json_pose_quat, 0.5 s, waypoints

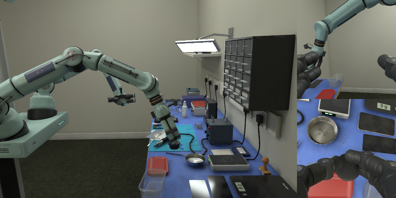R 863 -186 166, 42 -13 -90, 4 -99 16, 15, tips 0 -18 174, 15 7 172, -15 32 180. L 568 153 280, 16 -96 23, -99 -17 0, 103, tips 0 67 177, 15 -59 178, -15 -59 178. Camera 809 -1194 572, -6 97 -22, 100 5 -4
{"right": {"position": [0.863, -0.186, 0.166], "rotation": [0.073, 0.973, 0.035, 0.215], "gripper": 0.015, "thumb": [0.000, -0.018, 0.174], "index": [0.015, 0.007, 0.172], "middle": [-0.015, 0.032, 0.180]}, "left": {"position": [0.568, 0.153, 0.280], "rotation": [0.504, 0.474, -0.401, 0.600], "gripper": 0.103, "thumb": [0.000, 0.067, 0.177], "index": [0.015, -0.059, 0.178], "middle": [-0.015, -0.059, 0.178]}}

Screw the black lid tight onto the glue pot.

{"right": {"position": [0.794, -0.138, 0.232], "rotation": [0.077, 0.974, 0.034, 0.212], "gripper": 0.000, "thumb": [0.000, -0.003, 0.167], "index": [0.015, 0.006, 0.172], "middle": [-0.015, 0.006, 0.171]}, "left": {"position": [0.567, 0.114, 0.260], "rotation": [0.596, 0.357, -0.300, 0.653], "gripper": 0.074, "thumb": [0.000, 0.051, 0.177], "index": [0.015, -0.045, 0.178], "middle": [-0.015, -0.045, 0.178]}}
